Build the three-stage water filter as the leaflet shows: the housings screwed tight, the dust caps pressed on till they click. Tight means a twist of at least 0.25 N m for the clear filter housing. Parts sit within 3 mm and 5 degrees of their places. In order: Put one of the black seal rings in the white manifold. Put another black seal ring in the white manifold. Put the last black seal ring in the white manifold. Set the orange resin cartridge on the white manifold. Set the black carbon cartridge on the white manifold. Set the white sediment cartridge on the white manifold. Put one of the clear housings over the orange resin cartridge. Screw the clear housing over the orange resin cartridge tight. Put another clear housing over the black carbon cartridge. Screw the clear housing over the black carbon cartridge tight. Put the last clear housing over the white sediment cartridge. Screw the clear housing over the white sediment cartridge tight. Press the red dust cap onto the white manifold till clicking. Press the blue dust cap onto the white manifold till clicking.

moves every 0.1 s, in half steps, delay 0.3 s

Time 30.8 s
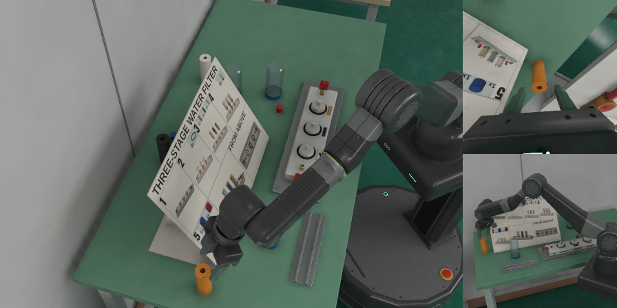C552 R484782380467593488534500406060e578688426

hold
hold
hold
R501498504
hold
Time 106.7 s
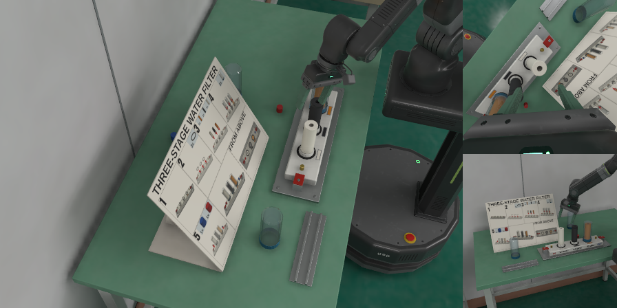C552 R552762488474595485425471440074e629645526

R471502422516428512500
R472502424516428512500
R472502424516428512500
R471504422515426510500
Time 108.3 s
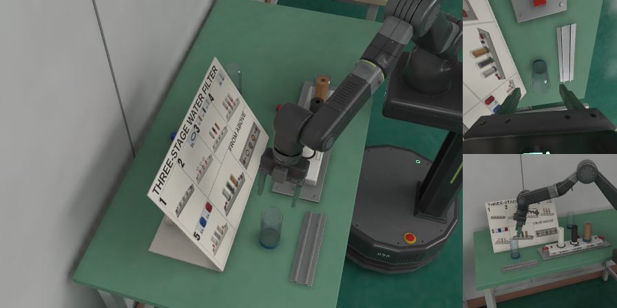C552 R526773419490596473593500464079e600679486

hold
R501498502
R499502498504500498500
R495512487513500495500
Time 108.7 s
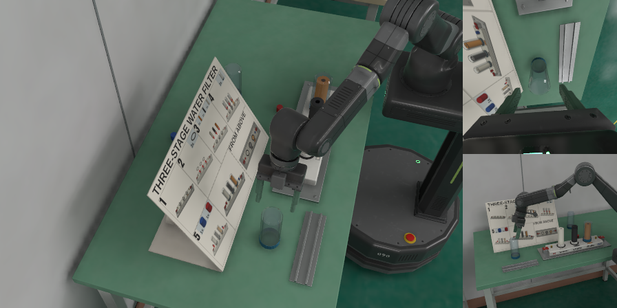C552 R526774418490596472594500467079e600680486

R493528479525500491500
R496550484536500487500
R499560494536500487500
R502558499523500492500
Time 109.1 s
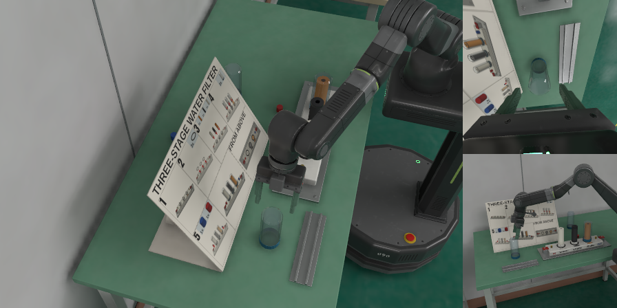C552 R525776416493598479594500467079e597688481

R502542504508500498460
R502518504503500501460
R501502502500500500460
R503498501500500500460
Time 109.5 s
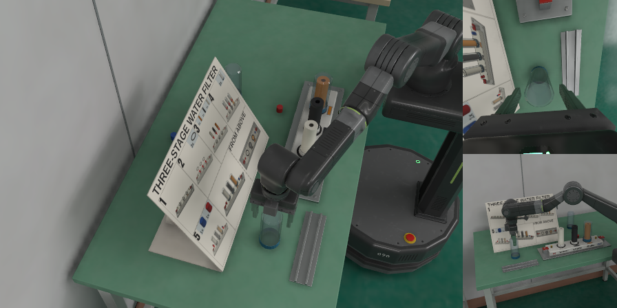C552 R524788415500600500594500467079e593705472

R503500501500500500490
R503500501500500500490
R503500501498500501490
hold
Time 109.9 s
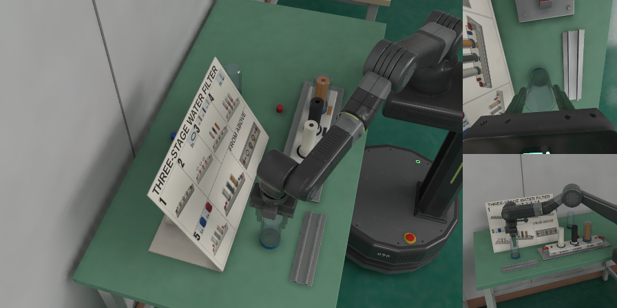C552 R524790415500600500594500467055e593706472

hold
hold
hold
R501478502500498500500
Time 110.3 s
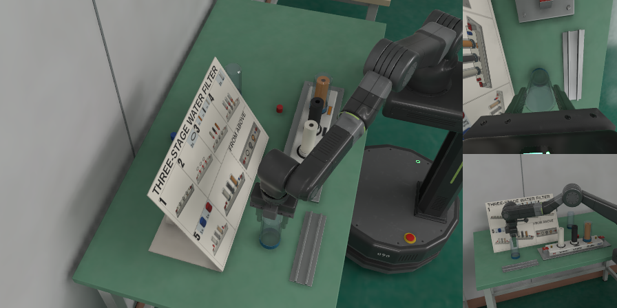C552 R525790415500600500594500467055e593705472

R503450505500490500500
R508414518500474500500
R517392534498458501500
R525386557500444500500
R534394577500434500500
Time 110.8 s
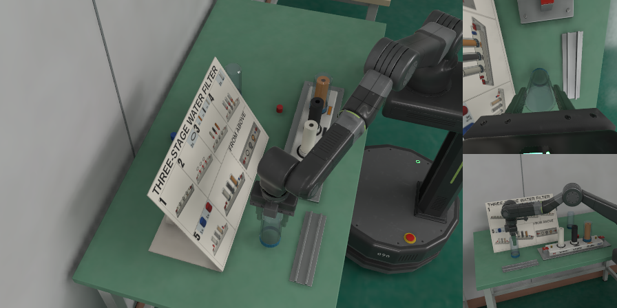C552 R525783415500600500596500472055e594700474

R539408591500428500500
R543420599500424500500
R546434605502420499500
R548444611502418499500
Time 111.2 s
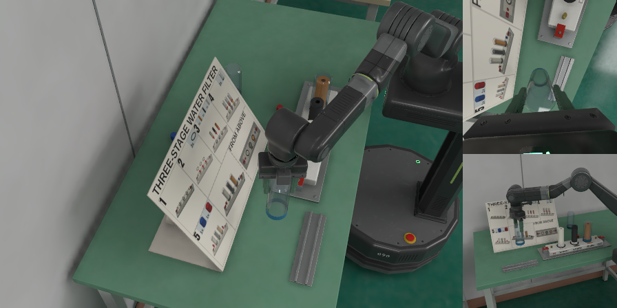C552 R530761429500600499599500516055e602677487

R549454613500420500500
R548462615500420500500
R550470619503420501500
R551476621503420501500
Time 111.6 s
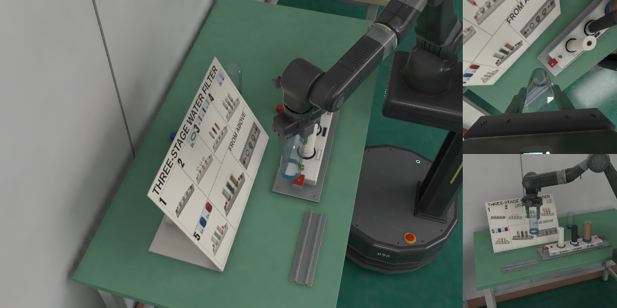C552 R539747451500600499573500568055e613658505

R554484623500424500500
R553490624500428500500
R551498621502434499500
R548506611502444499500
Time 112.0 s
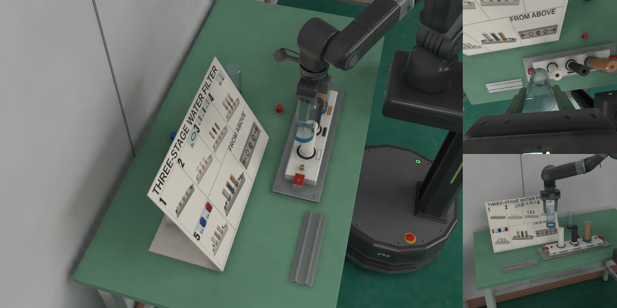C552 R550742476500600500523500597055e626646522

R536516585502460499500
R524518555500476500500
R512512525500488500500
R503504510
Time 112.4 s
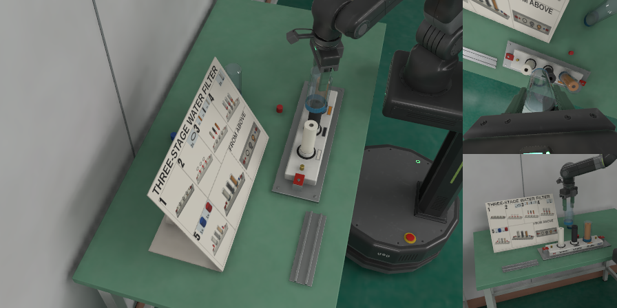C552 R560742501500600499478501598055e636641535

hold
hold
R501510502
R502522504
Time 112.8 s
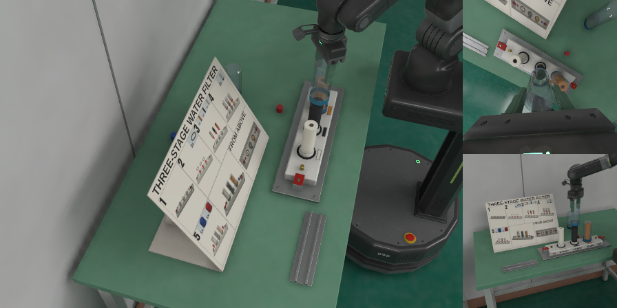C552 R562745506500600500470500595055e637641536

R502534504
R501542502
R501558502
R501570502
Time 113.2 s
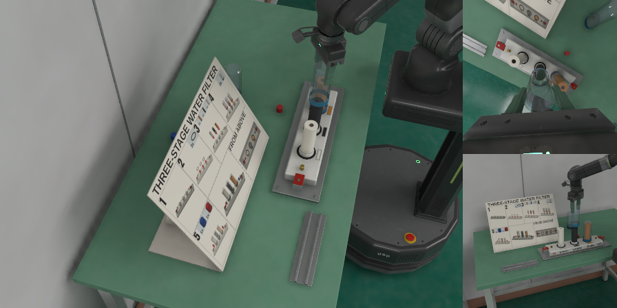C552 R562748506500600500470500595055e635641535

R501576502
R501572502501500502500
R501558502
R503542501500500500500
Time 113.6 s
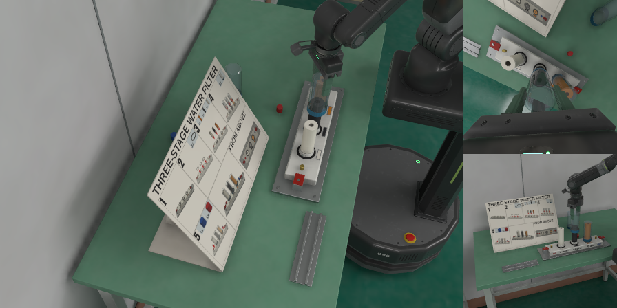C552 R562762506500600500470500595055e627644530

R503526501
R502518504
R502514504
R501512502
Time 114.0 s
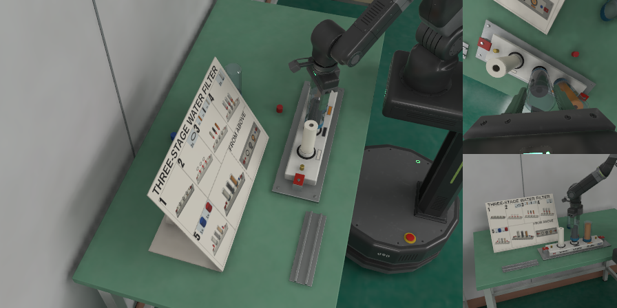C552 R562774506500600500470500595055e621647526

hold
hold
R504504503500530500500
R504504503500562500500
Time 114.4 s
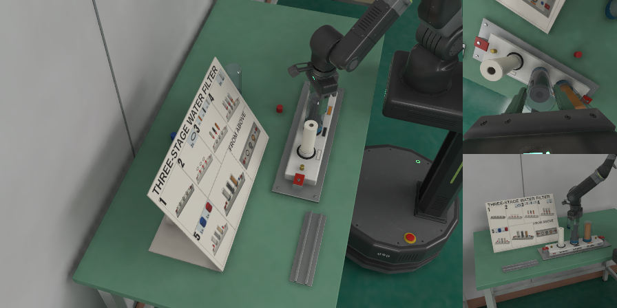C552 R562776506500600500470500595055e620648525

R504504503500588500500
R504504503500608500500
R504504503500618500500
R504504503500618500500
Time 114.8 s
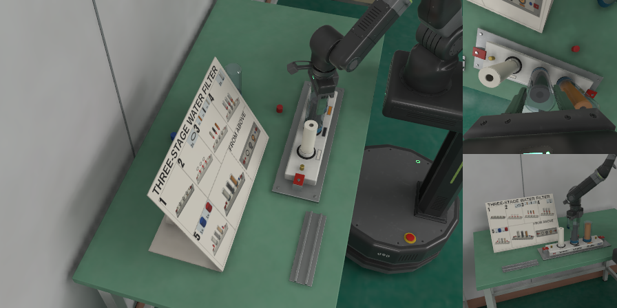C552 R562776506500600500499500600055e620648525

R504504503500618500500
R504504503500620500500
R504504503500620500500
R504504503500618500500
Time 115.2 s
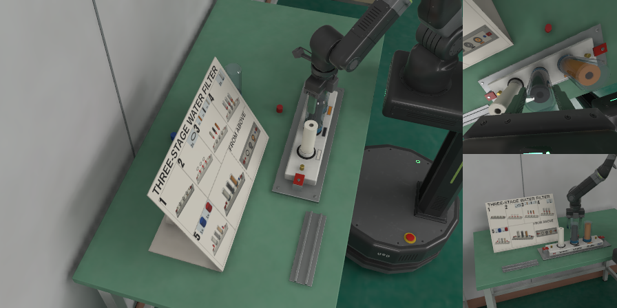C552 R562776506500600500575500567055e620648525

R503504501500618500500
R503504501500620500500
R503504501500620500500
R503504501500618500500
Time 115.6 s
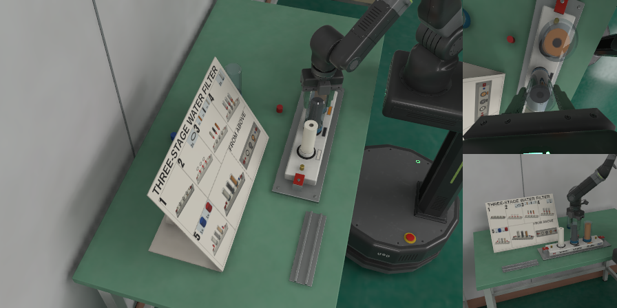C552 R562777506500600500599500486055e620648525

R503504501500618500500
R501504502500620500500
R501504502500620500500
R501504502500620500500
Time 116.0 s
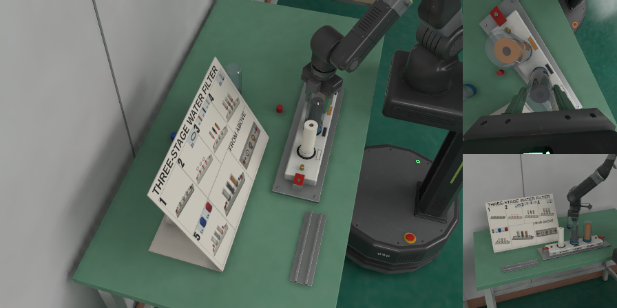C552 R562777506500600500543500410055e620648525

R501504502500618500500
R501504502500618500500
R501504502500620500500
R501504502500620500500
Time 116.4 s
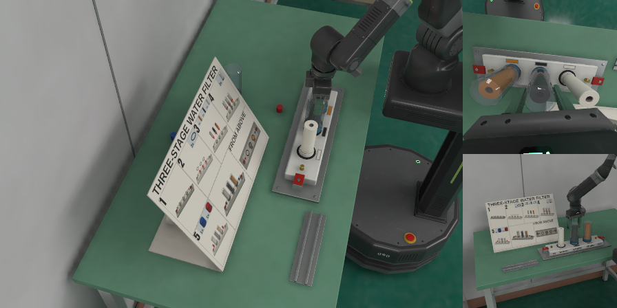C552 R562777506500600500468500405055e619648524

R502504504500620500500
R504504503500618500500
R504504503500618500500
R504504503500616500500
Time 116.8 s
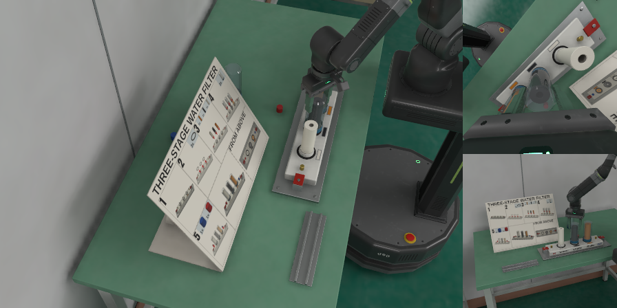C552 R562777506500600500407500464055e619648524

R504504503500600500500
R504502503500578500500
R504502503500546500500
hold
